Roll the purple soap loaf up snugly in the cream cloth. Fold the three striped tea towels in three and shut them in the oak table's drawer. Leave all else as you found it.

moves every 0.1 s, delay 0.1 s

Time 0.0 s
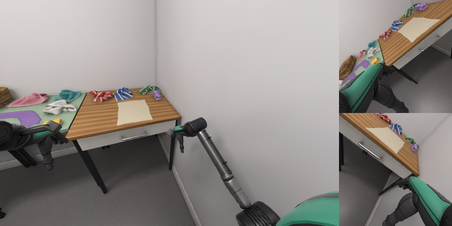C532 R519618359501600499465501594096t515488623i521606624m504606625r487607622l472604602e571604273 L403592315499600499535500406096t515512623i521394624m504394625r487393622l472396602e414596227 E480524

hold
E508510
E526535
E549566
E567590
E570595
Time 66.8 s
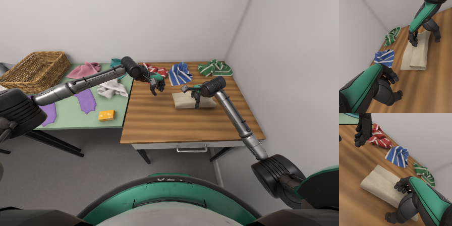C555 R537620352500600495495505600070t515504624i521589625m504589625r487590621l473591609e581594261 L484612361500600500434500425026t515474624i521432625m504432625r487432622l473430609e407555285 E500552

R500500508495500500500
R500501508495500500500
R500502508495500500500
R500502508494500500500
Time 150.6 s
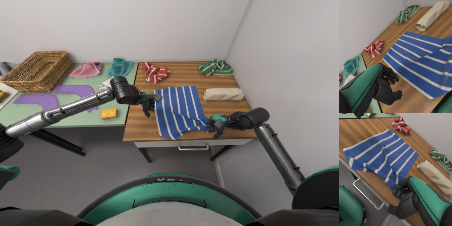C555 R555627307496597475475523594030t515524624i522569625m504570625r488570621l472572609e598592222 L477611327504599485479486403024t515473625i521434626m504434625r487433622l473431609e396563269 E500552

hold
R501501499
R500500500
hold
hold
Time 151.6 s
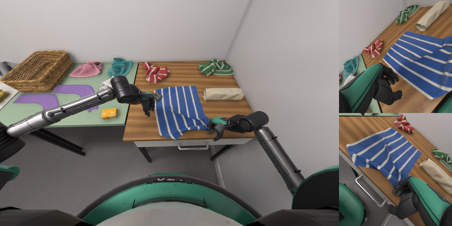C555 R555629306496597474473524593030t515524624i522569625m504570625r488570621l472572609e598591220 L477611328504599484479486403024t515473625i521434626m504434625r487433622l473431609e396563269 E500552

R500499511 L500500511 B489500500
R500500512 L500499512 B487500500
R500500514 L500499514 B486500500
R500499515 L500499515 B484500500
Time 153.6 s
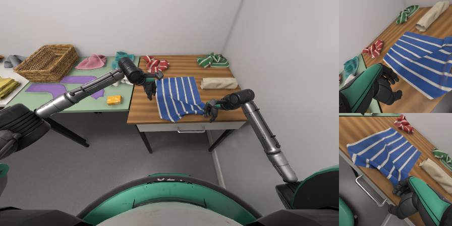C555 R555629331496597474473524593030t515524624i522569625m504570625r488570621l472572609e593594244 L477611353504599485479486403024t515473625i521434626m504434625r487433622l473431609e406563280 E500552

hold
hold
L500499499
hold
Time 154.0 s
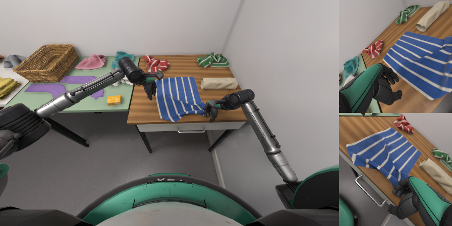C555 R555629331496597474473524593030t515524624i522569625m504570625r488570621l472572609e593594244 L477611353504599485479486403024t515473625i521434626m504434625r487433622l473431609e406563280 E500552

hold
R500499501t500499500i499502500m500501500r500501500l500501500 L500500501
R499495504501501500500t500494500i499507500m500506500r500507500l500506500 L501501505501499500500t500506500i500494500m500494500r500495500l500494500
R497489508503501500500t500488500i500512500m500512500r500512500l501509500 L503503511503497500500t500511500i500489500m500489500r500489500l500489500
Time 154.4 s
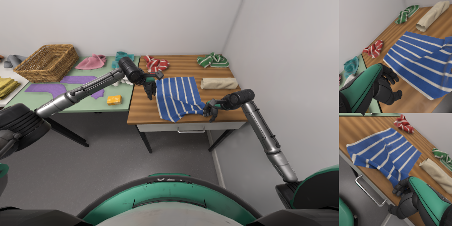C555 R555629332496597474473524593031t515524624i521570625m504570625r488570621l472573609e593594244 L477611353504599485479486403024t515473625i521434626m504433625r487433622l473431609e406563280 E500552

R495482514505502499500l500508500 L504506518505494501500t500514500i500486500m500486500r501487500l500486500
R494479519506502499500l500506500 L505508523506493501500r500490500
R494480525507502499500 L505508525505493501500r500495500
R494485529507503499500l500502500 L506507524505494501500
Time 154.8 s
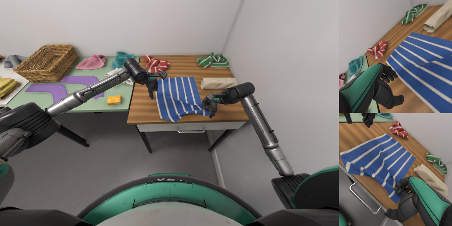C555 R553622338496598481476517595053t515513624i521581625m504582625r488581621l473582609e592594248 L478614361504600491487492401051t515486625i521420626m504419625r487419622l473417609e410565282 E500552

R493493536506503499500 L506507522504494501500
R492500541505503499500 L506507521504495501500
R492503544505503499500 L505508521503496501500
R491504545505503499500 L505508520503496501500
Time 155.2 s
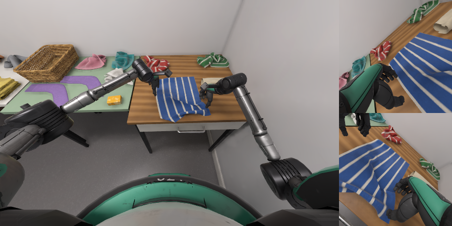C555 R549620354497599489480510597054t515512624i521581625m504582625r488582621l473584609e587593258 L480617371502600497495497400053t515487625i521419626m504419625r487419622l473416609e418566286 E500552

R491505545506503499500 L505508519502496501500
R492504545506503499500 L505507519503496501500
R492504544506503498500 L505507520503496501500
R492504545505503498500 L505507520503495501500
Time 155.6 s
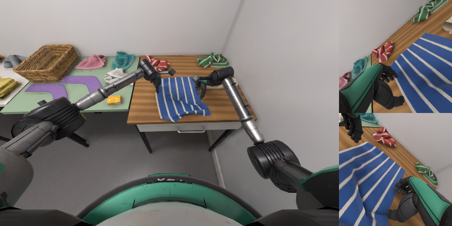C555 R546622372498600496484503599054t515512624i521581625m504582625r488582621l473584609e579589270 L482621379501600500500500400053t515487625i521419626m504419625r487419622l473416609e425566289 E500552

R491505544505503499500 L505508519503496501500
R492506542505503499500e483479528 L505509518502496501500
R494510531504502499500e490481522 L504511513
R497513520e493486515 L503513508501499500500
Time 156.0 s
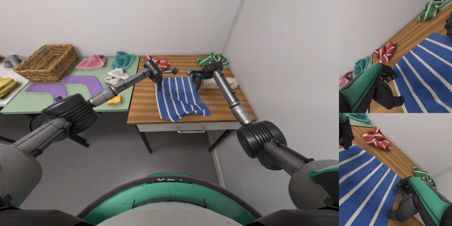C555 R542624390500600502488498599054t515512624i521581625m504582625r488582621l473584609e570582283 L484624387500600502506502400053t515487625i521419626m504419625r487419622l473416609e435566292 E500552

R499514511 L501513504
R499510507 L501510502
R499505504
hold
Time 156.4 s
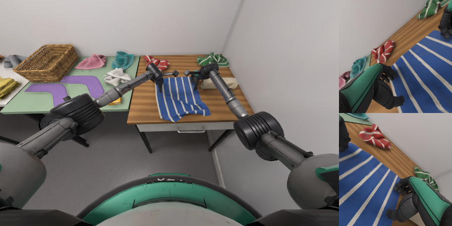C555 R541629395500600503488497599054t515512624i521581625m504582625r488582621l473584609e567577288 L484629389500600503506503400053t515487625i521419626m504419625r487419622l473416609e439566293 E500552

hold
hold
R501501500 L500501500
R500503500 L500503500
R500505500 L500506500
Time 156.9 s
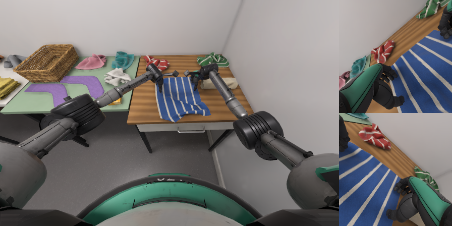C555 R541629395500600503488497599054t515512624i521581625m504582625r488582621l473584609e567577288 L484629389500600503506503400053t515487625i521419626m504419625r487419622l473416609e439566293 E500552

R500507499 L500508499
R500508499 L500508499
R499507499 L500507500
R499505500 L500506500
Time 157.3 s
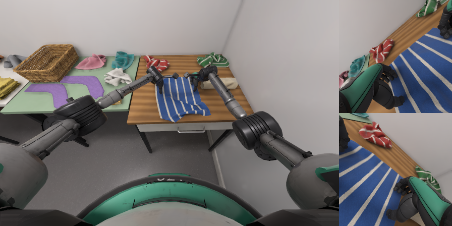C555 R541632395500600503488497599054t515512624i521581625m504582625r488582621l473584609e566577288 L485632389500600503506503400053t515487625i521419626m504419625r487419622l473416609e440567292 E500552

R499504500 L500505500
hold
R500502499t500501500
hold
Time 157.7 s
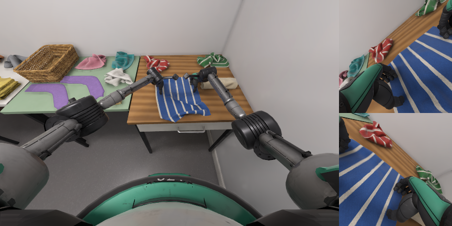C555 R541633395500600503488497599054t515512624i521581625m504582625r488582621l473584609e566577288 L485634389500600503506503400053t514487624i521419626m504419625r487419622l473416609e442568293 E500552

Lt501501500
Rt500503500i500497500m500498500r500497500l500498500 Lt501496500i500503500m500503500r500503500l500503500
Rt500509500i500491500m500492500r500492500l500492500 Lt501490500i500508500m500509500r500508500l500509500
Rt500512500i500488500m500488500r500488500l500489500 Lt500488500i500512500m500512500r500512500l500513500
Rt500512500i500488500m500488500r500488500l500489500 Lt500488500i500512500m500512500r500512500l500513500
Rt501511500i500489500m500489500r500488500l500489500 Lt500489500i500512500m500511500r500512500l500510500
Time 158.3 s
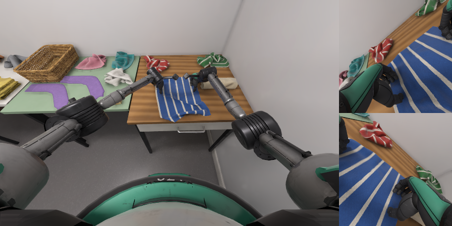C555 R541633395500600503488497599037t514519624i521571625m504573625r488572621l473575609e566577288 L485634389500600503506503400035t515479625i521428626m504428626r487428622l473427609e442568293 E500552

Rt501510500i500496500m500496500r500495500l500496500 Lt500491500i500506500m500506500r500505500l500505500
Rt500504500i500496500m500495500r500496500l500495500 Lt500496500i500504500m500505500r500504500l500503500
Rt500504500 Lt500499499i500502499m500501499r500504500l500504500
Rt500502499i500499500m500499500r500495500l500494500 Lt501494498i500505499m500503499r500508500l500508500
